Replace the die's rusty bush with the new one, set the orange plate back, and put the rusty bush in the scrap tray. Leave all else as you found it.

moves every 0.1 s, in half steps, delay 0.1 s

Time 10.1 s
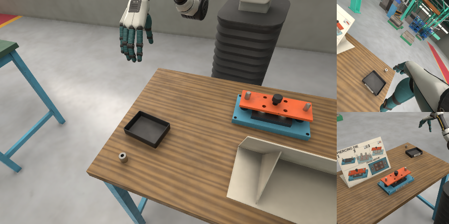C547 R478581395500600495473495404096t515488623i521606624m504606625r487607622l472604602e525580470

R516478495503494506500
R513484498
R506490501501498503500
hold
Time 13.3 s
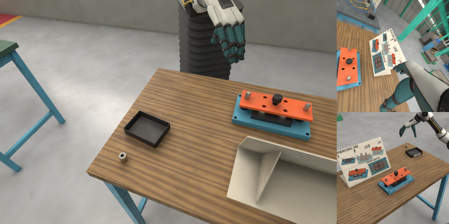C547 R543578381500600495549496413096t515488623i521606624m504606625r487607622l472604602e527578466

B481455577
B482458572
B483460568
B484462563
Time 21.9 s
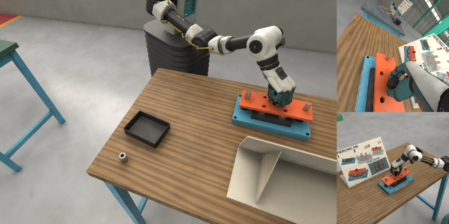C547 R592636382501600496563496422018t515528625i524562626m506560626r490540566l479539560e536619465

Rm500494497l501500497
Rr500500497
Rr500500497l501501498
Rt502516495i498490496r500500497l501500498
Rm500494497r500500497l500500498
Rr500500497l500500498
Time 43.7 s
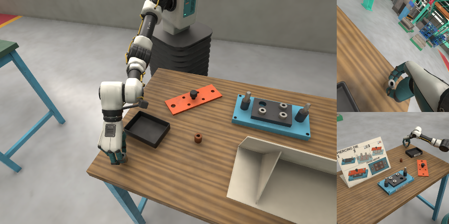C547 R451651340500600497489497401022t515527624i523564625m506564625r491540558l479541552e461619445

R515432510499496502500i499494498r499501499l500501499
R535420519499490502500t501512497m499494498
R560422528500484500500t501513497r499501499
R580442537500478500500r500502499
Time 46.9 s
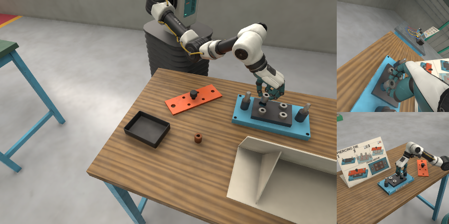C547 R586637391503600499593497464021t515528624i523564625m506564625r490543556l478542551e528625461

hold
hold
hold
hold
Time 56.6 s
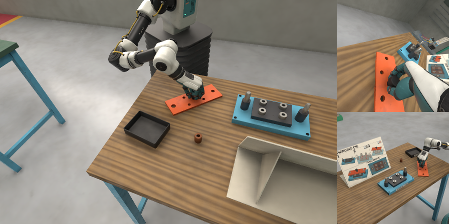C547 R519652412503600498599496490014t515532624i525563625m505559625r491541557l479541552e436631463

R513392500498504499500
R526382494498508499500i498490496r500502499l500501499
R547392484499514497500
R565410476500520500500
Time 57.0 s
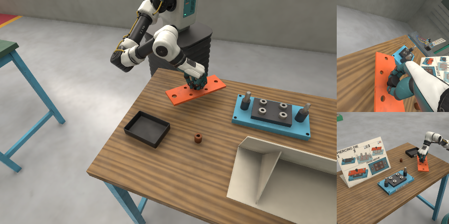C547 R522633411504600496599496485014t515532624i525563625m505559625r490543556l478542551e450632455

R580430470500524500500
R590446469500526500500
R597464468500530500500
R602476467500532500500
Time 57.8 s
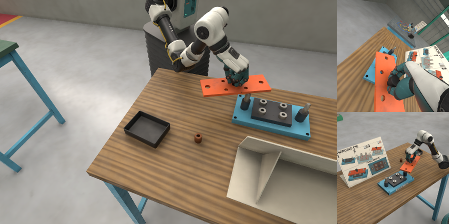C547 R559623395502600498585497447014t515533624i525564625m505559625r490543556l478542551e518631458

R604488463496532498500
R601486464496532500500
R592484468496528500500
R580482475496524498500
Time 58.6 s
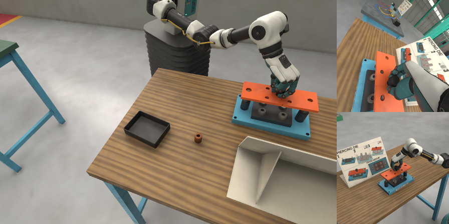C547 R591625382500600498562498422014t515533624i525564625m505560625r490543556l478542551e537611462

hold
hold
hold
R502486505498500499500
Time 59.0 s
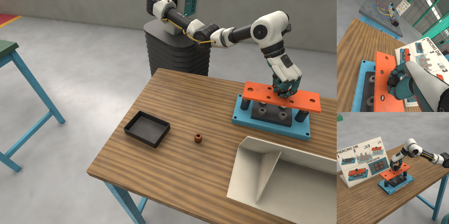C547 R591624382501600497562497422014t515533624i525564625m505559625r490543556l478542551e537611463

hold
hold
hold
hold
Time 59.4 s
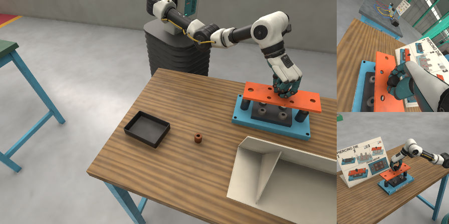C547 R591624382501600496562497421014t515533624i525564625m505559625r490543556l478542551e537611463

hold
R497482505
R496480507
hold
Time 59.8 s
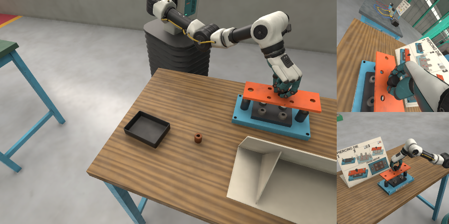C547 R591624382501600496562497422014t515533624i525564625m505559625r490543556l478542551e537611463

R498484508
hold
hold
R499490506
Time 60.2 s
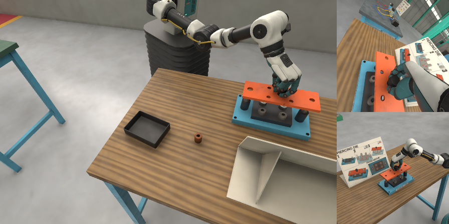C547 R591624382501600496562497422014t515533624i525564625m505559625r490543556l478542551e537612463

R497496510
R497502510500502500500
R499502506
R500502504
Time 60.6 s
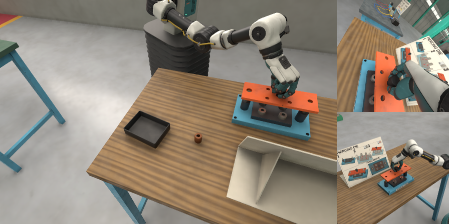C547 R591627383500600497561497421014t515533624i525564625m505559625r490543556l478542551e537614464

R499502506
R497508505
R497512505
R498514504
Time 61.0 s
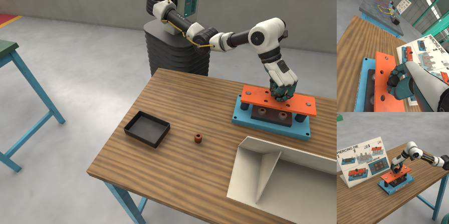C547 R591631383500600497561497421014t515533624i525564625m505560625r490543556l478542551e536617464

R500512504
R500508504
R499502506
hold
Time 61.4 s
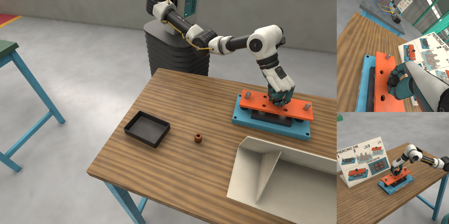C547 R591636383500600497561497421014t515533624i525564625m505560625r490543556l478542551e536620465

hold
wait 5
R500494504t501511497i499494499m500496498
Rt500499500i500499500m500499500
Rt500498500i500502500m500502500
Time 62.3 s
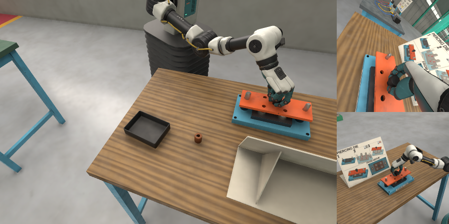C547 R591636383501600496561496421016t515532624i525565626m505560626r490543556l478542551e536620465

R498492504t500496500i500504500m500504500
Rt500490500i500510500m500512499r500499502l500499501
R500494504t500483499i500516499m500518498r500496504l501498505
Rt500487500i499513500m501517498r500499505l500499503
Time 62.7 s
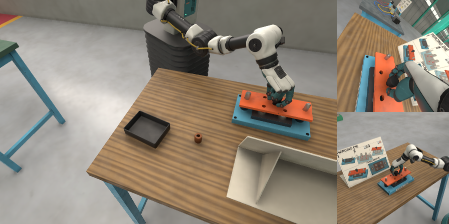C547 R591635383501600496561496421039t515521624i525576625m505573625r490542558l478541553e536619465

R500496504t500494500i499502500m501507500r500499503l501498505
R498488504i499496500m501499501r500501504l500500503
R498472504m500496501
R500452504r500500503l500500502
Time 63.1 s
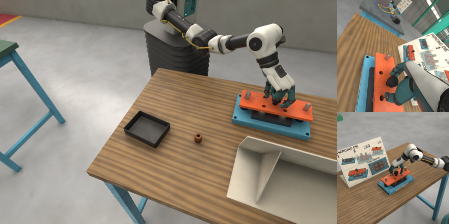C547 R591633383501600496561497421049t515515624i524578625m506579625r490541563l478540557e536618465

R498440504
R489448499r500500502
R474466493500498500500r500499502l501499501
R453492486500496500500t500506499i500497500m500497499r500499501
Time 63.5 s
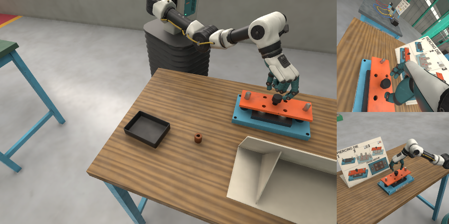C547 R588624382501600496562496421048t515515624i524578625m506578625r490541565l478539559e536613462

R432510479500496500500t500504500m500497500
R415522472500496500500t501508499i499496500m500496499r500500499
R405524469500494500500t500499500i499500500m500500501r500500501
R402524467500494500500t500498500i500500501m500500501r500500501
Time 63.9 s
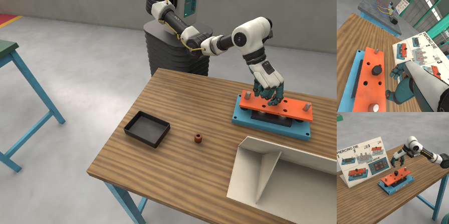C547 R572628376501600496564496423038t515522624i523574625m506574625r490540566l479539559e525621457

R403524468500494500500i501500500
R403524468501494498500
R402526467501494498500m500500499
R402524467500494500500
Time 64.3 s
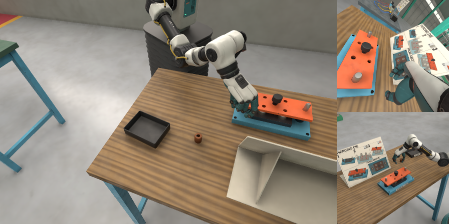C547 R551634369502600497568496426041t515519624i524574625m506575626r490540566l479539559e509627451

R401526469500494500500
R403524468500494500500
R405524469501494498500
R411522470
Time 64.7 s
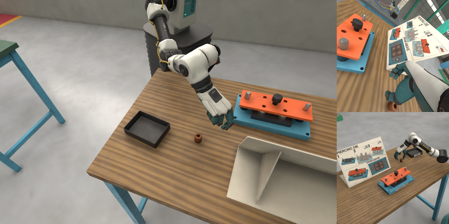C547 R531640362502600497571496430041t515519624i524574625m506575625r490540566l479539559e492629447

R426518476500496500500
R449512486
R468504492
R485500499500500500500
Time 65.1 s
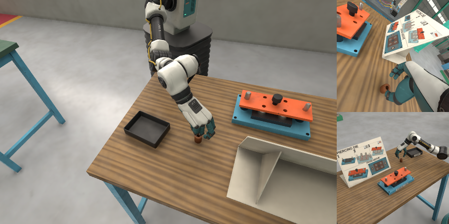C547 R518644357502600497572496431041t515519624i524574625m506575625r490540566l479539559e484627446

R496496503
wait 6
R501496503
R502498501
hold
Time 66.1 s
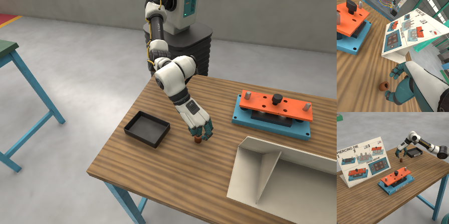C547 R518644357502600498572497431041t515519624i524574625m506575625r490540566l479539559e484627446

hold
hold
R502504505
R502514505
R502528505
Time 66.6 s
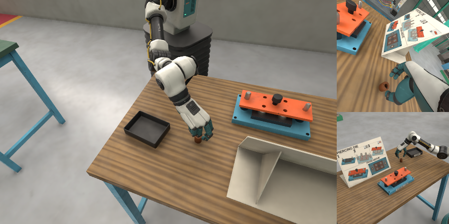C547 R518645357502600498572497431041t515519624i524574625m506575625r490540566l479539559e483628446

R502534505
R501532507
R500518504
hold
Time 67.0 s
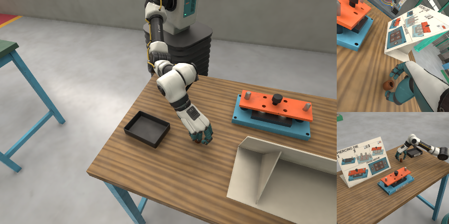C547 R519652358503600498572497431041t515519624i524574625m506575625r490540566l479539559e482631448

R501498503
R501496503t500504500i500495500m500496500
hold
Rt500504500i500495500m500496500
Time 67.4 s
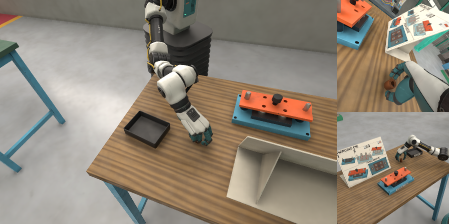C547 R519653358503600498572497431037t515520624i524572625m506573625r490540566l479539559e483631448

Rt500503500i500495500m500496500
Rt500503500i500495500m500496500
Rt500503500i500495500m500496500
Rt500504500i500495500m500496500
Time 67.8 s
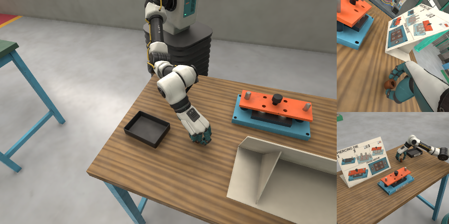C547 R519653358503600498572497431027t515524624i524565625m506568625r490540566l479539559e483631448

Rt500504500i500495500m500496500
Rt500499500i499500500m500496500
Rm500496500
Rt500504499i499496499m500499500
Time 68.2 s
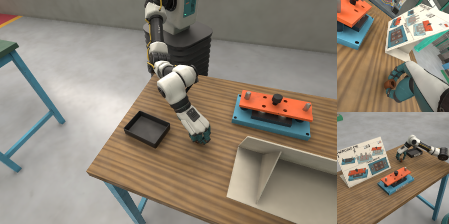C547 R519653358503600498572496431024t515524624i524563626m506564625r490540566l479539559e483631448

Rt501511498i499493499m500499499r500500498l500501499
Ri500494499m500499499r500500497l501500497
Rt501511498m500497499r500500497l501500497
Rt501511498i499494498r500500497l501500497
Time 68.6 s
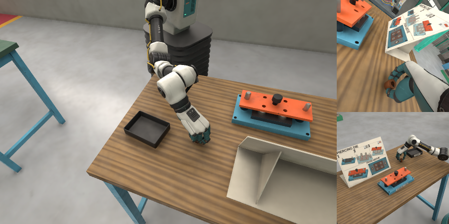C547 R518653358503600498572496431022t515526624i524562626m506564625r490540564l479539557e482631448

Ri499493498r500500497
Rm500496498r500500497l500500498
R501494503t501512497r500500497l500500498
R501484503i498493498l500500498
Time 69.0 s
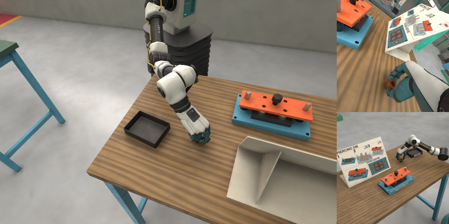C547 R518653358502600498572497431021t515526624i525562626m506563625r491540561l479539555e483631448

R497470505500498500500r500501497l500501498
R485448508500496500500
R469434511500492500500
R440444518500486500500t502513497i499492497r499501499l500501499
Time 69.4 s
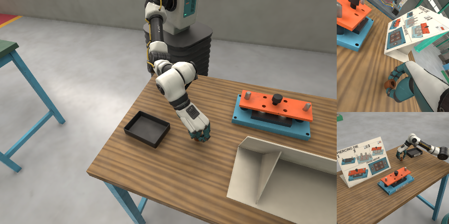C547 R517646358502600498574497432021t515527624i524562626m506563625r491541558l479540552e480628446

R416466525500482500500t502514496i499491497m500495498
R396486528500478500500r499501499l500501499
R391492530500476500500i498491497r500501499
R390496531500474500500
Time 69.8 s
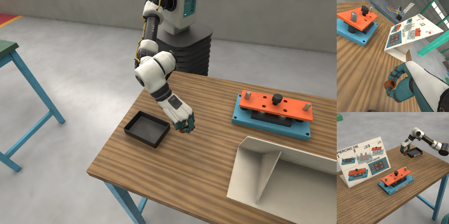C547 R499641363502600498582497443021t515527624i525562626m506563625r490542557l478541551e460625448

R390496531501474498500
R395496530501476498500
R409496526501480498500
R437496520500486500500
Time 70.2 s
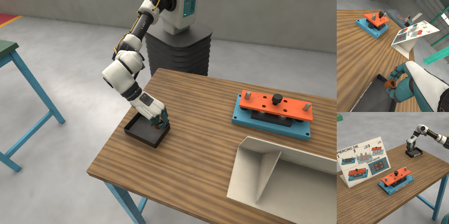C547 R477641368503600498591496459021t515527624i524562626m506563625r490542556l478542551e440617453

R460496515502492501500
R484496509502496501500
R494494506500498500500
hold
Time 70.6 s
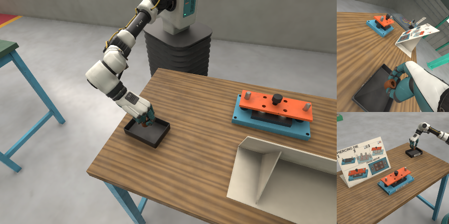C547 R469641370503600499593496464021t515527624i524562626m506563625r490542556l478542551e437614454

hold
hold
Rt503514496r500501499
hold
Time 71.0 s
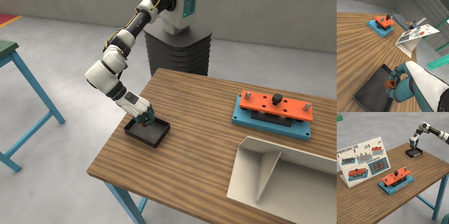C547 R469641370503600499593496464021t515527624i524562626m506563625r490542556l478542551e437614454

hold
R503506506502500501500
R506518510
R506536510502500501500
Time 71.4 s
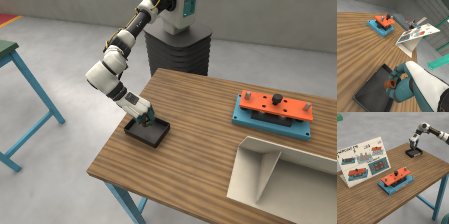C547 R470643371503600500593497464021t516527624i524562626m506563625r490543556l478542551e437615454

R501544507
R502540505
R500524504
R500508504
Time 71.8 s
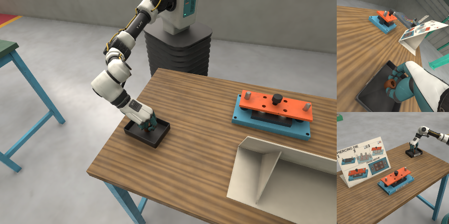C547 R470652371503600500593497464021t516527624i524562626m506563625r490543556l478542551e436618456

hold
hold
Rt501511498i498493498m500496499
Rt500504499i499497499m500499499
R500494504t500499500i500501500m500501500
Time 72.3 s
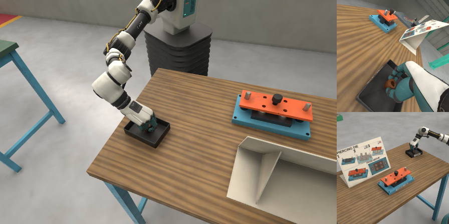C547 R470652371503600500593497464022t516526624i524563626m506563625r490543556l478542551e436618456

R500490504t500497500i500503500m500503500
R500482504t500496500i500505500m500505500
R500472504t500491500i500513499m500510500r500498504l500500503
R502452505t500495500i500510500r500499503l500499503
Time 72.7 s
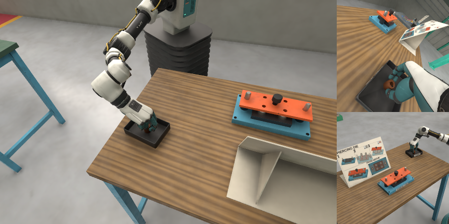C547 R470649371503600500593497464034t516521624i524569626m506569625r490542557l478541552e436617455

R505430507i500506500r500498506l501498506
R516414513r500499504l500499503
R530410521i500499500l500500503
R540420526r500500502l500500502
